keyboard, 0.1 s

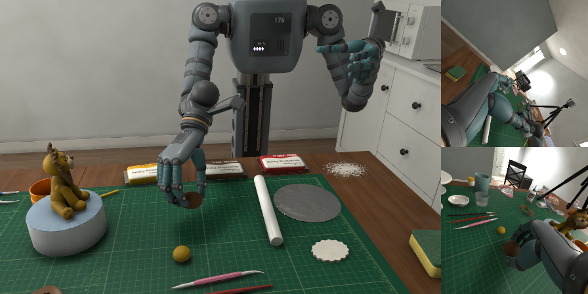R -57 403 589, 16 94 -30, -64 -14 -76, 38, tips 15 17 125, 21 70 126, 4 71 126, -12 64 122, -28 66 109. L 255 161 780, -94 -1 -35, -35 -2 94, 96, tips 15 12 123, 21 -106 124, 4 -106 125, -13 -107 122, -28 -104 102. Camera 478, 0 44 90, 100 -1 0

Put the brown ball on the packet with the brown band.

R> d4 r2 w13 x15
